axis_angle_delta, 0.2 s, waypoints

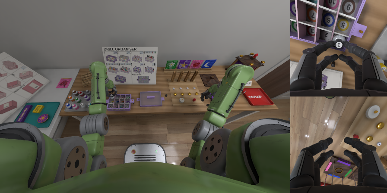R 408 -424 119, 0 0 -100, 88 48 0, 26, tips 18 -21 146, 18 21 147, -18 21 147, -18 -21 147. L 523 257 55, 0 0 -100, -26 97 0, 20, tips 18 18 146, 18 -18 147, -18 -8 144, -18 8 143. Base. Camera 102 -2 686, 52 -1 -85, -2 -100 0

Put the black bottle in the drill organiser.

right position: 0.0 0.0 0.0; gripper: 2.6; thumb: 0.0 0.0 0.1; index: 0.0 0.1 0.0; middle: 0.0 0.1 0.0; ring: 0.0 -0.1 0.0
left position: 0.0 0.0 0.0; gripper: 2.8; thumb: 0.0 0.5 0.0; index: 0.0 -0.4 0.0; middle: 0.0 -0.9 0.1; ring: 0.0 0.8 0.1
base: 0.0 0.0 0.0
